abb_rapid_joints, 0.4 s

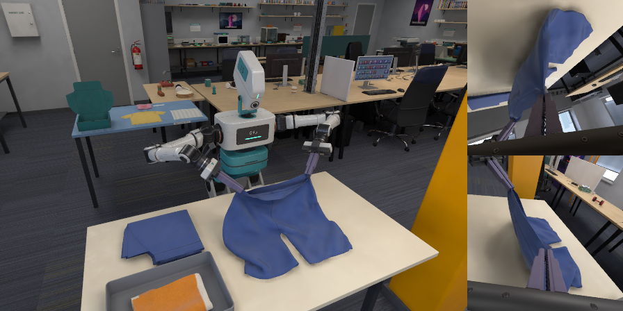R joints 69 78 -50 104 -63 57 -41, 530 -271 993, 54 66 -52, 82 -54 17, 5. L joints 109 56 -97 112 -80 35 -8, 544 72 991, 50 -69 -52, 85 49 17, 3. Torso joints 215. Base. Camera 1375 -700 1635, -80 38 -46, 42 91 1
T_ROB_R: MoveAbsJ [69.4,78.4,-50.1,104.4,-62.7,57.3,-40.8], vmax, fine, tool0;
T_ROB_R: g_MoveTo 4.5;
T_ROB_L: MoveAbsJ [108.7,56.1,-96.7,112.2,-80.1,35.5,-8.0], vmax, fine, tool0;
T_ROB_L: g_MoveTo 3.0;
Set_torso [215.5];
Set_base [0.0,0.0,0.0];

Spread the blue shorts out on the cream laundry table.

T_ROB_R: MoveAbsJ [69.2,78.4,-50.0,104.2,-62.0,57.4,-41.6], vmax, fine, tool0;
T_ROB_R: g_MoveTo 6.4;
T_ROB_L: MoveAbsJ [108.0,56.6,-96.4,112.4,-79.6,34.8,-9.3], vmax, fine, tool0;
T_ROB_L: g_MoveTo 0.0;
Set_base [0.2,0.0,0.0];
